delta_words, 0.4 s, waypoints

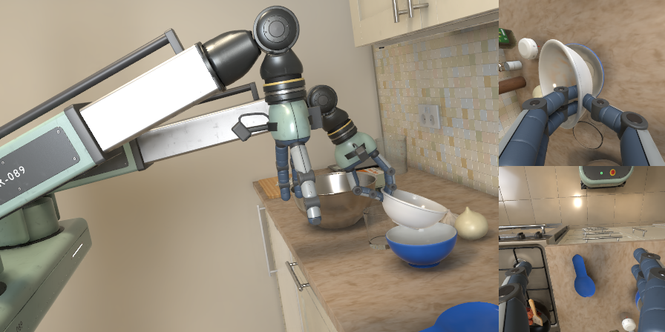R 47 182 684, 0 100 0, -11 0 99, 126, tips 0 -75 146, 12 74 147, -12 74 147. L 245 282 1006, 42 91 -2, -91 42 3, 0, tips 0 8 143, 12 -7 147, -12 -7 147. Camera 451, -3 17 98, 99 17 0

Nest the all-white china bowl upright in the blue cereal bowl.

R right 0 L right 2 down 20 away 3 tipnear 1 tipright 3t500479489i500522487m500523487
